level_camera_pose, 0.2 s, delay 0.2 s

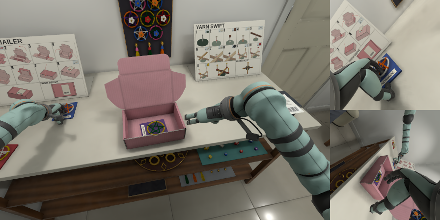R 120 398 334, -1 86 50, -100 0 -2, 70, tips 12 -2 104, 18 81 106, 3 80 105. L -469 539 473, -2 99 12, 19 12 -97, 15, tips 14 -21 89, 14 -61 90, 5 -37 58. Base. Head 0 35. Camera 1318, 0 72 70, 100 0 0
R530600334499586550400500498070t500500500i500500500m500500500 L383635368498599512519512403015t500500500i500500500m500500500 B500500500 E500500

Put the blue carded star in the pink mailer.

R530600334499586550400500498069 L383634368498599512519512403000t502487496i502511497m500500496
